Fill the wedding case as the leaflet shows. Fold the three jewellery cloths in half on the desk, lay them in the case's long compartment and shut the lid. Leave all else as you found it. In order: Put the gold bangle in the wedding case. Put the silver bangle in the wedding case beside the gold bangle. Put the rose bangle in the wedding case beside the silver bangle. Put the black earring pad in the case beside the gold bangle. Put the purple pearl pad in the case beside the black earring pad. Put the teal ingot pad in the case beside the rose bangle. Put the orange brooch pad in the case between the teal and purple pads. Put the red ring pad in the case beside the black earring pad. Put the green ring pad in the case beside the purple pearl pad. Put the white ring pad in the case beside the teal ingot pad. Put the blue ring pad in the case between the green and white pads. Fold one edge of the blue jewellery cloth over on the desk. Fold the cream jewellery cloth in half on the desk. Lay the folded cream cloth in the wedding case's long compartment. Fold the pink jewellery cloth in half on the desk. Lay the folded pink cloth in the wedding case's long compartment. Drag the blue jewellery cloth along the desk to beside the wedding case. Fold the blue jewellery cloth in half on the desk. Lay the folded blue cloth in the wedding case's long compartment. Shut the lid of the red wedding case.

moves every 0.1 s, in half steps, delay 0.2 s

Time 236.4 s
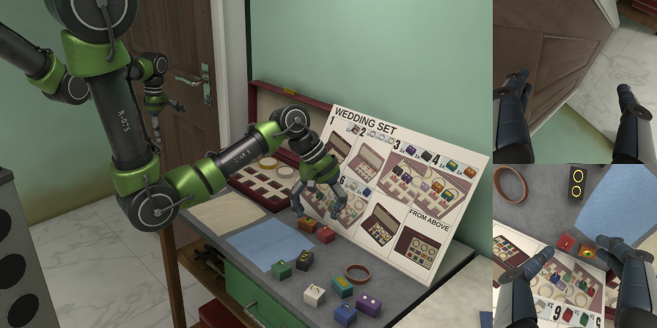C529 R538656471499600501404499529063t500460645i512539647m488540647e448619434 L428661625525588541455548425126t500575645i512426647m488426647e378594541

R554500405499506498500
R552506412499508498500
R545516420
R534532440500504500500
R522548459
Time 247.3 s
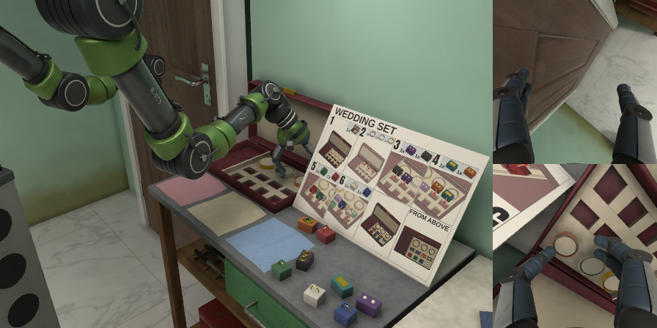C529 R529662534507600499401507512057t500462645i512536646m488536646e462610464 L426662622525588541455548425126t500575645i512426647m488426647e376598538

R452488434499508504500 L486504477
R461490423499510504500 L485504475
R470490417499510504500 L485506475
R473492414501510504500 L485506475
R476492415501510504500 L485506473
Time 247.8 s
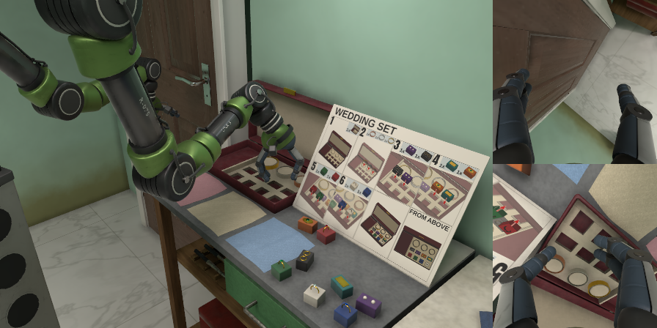C529 R518659521504600500402504518057t500462645i512536646m488536646e454616453 L423663617525588541455548425126t500575645i512426647m488426647e373602533

R478494415500510506500 L485506473
R484494415499512504500 L483506473
R496496414499512504500 L483504473
R507498416500512500500 L482506472
R517500415500512500500 L485506473
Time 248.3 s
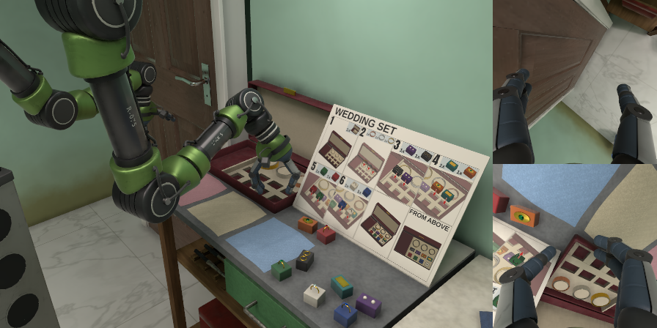C529 R513658502500600500403500526057t500462645i512536646m488536646e446619439 L420665611525588541455548425126t500575645i512426647m488426647e370606528

R522500416500514500500 L485506473
R525502415498514501500 L485504475
R525502415498514501500 L483506473
R525502415498514499500 L485504475
R525500415499514498500 L485506475
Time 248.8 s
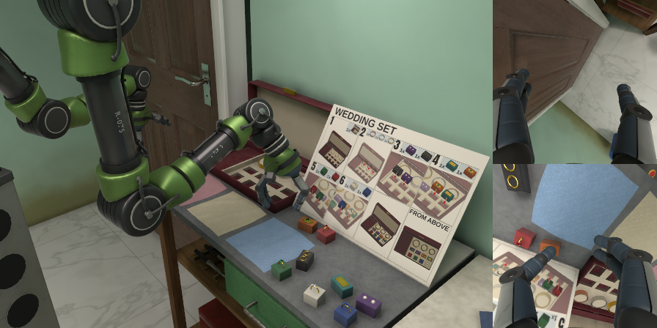C529 R518658484500600500406499535057t500462645i512536646m488536646e441620431 L416666606525588541455548425126t500575645i512426647m488426647e366610522

R525500415499512498500 L486504477
R525500415500512500500 L486504479
R523502420500512500500 L487504481
R522502426498512499500 L489504482
R518502435498510499500 L490504484
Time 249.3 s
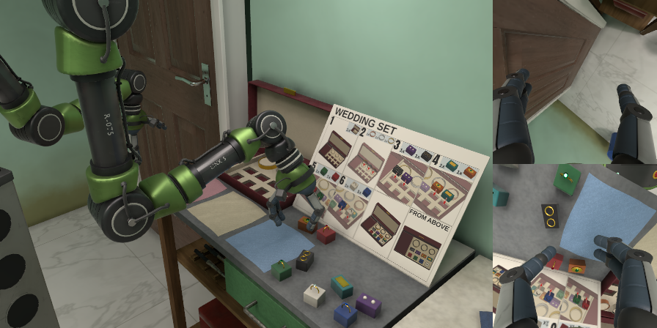C529 R524659465500600501410499544057t500462645i512536646m488536646e436619427 L413667601525588541455548425126t500575645i512426647m488426647e363612517

R515504446498510499500 L492504486
R509512463500506500500 L493502489
R505518480 L493500489
R500518492 L494500491
R499514496
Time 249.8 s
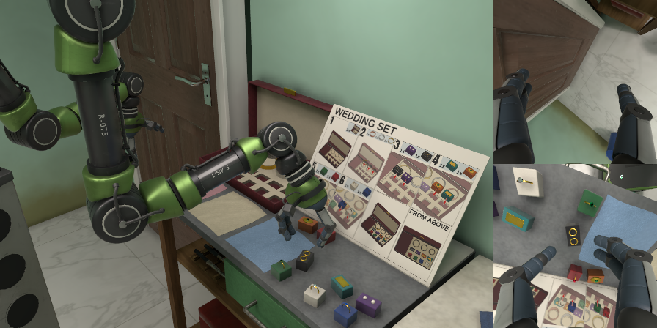C529 R527660453500600500414500550057t500462645i512536646m488536646e435619427 L412668598525588541455548425126t500575645i512426647m488426647e362614514

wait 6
L498498499
hold
L497498497
hold
hold
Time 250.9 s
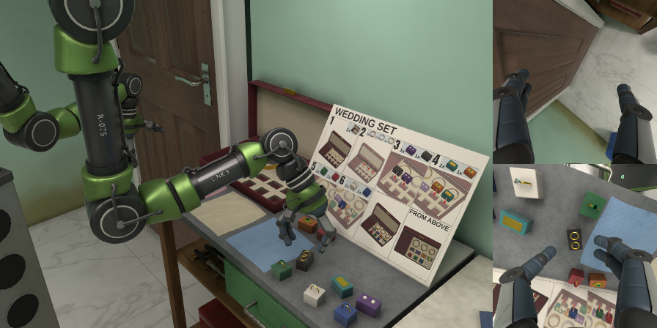C529 R528663452500600500414500551057t500462645i512536646m488536646e434619427 L411668597524588541455548425126t500575645i512426647m488426647e361614513

hold
R500500500
L500494500
Re500490500 L500488500e501490502
R498500499e498480499 L500480500e501480502
Re498472499 L498474499e500472500
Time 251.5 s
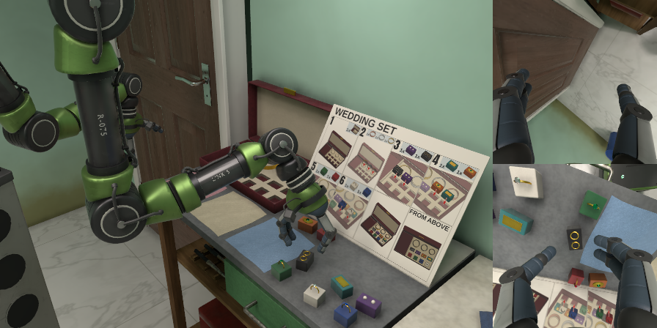C529 R528663452500600500414500551057t500462645i512536646m488536646e434619427 L411668597524588541455548425126t500575645i512426647m488426647e361614513

Re498466499 L498468499e500466500
Re498462499 L498462499e500462500
Re498456499 L498456499e501456502
Re500452500 L499452498e501452502
Re500450500 L499450498e501450502
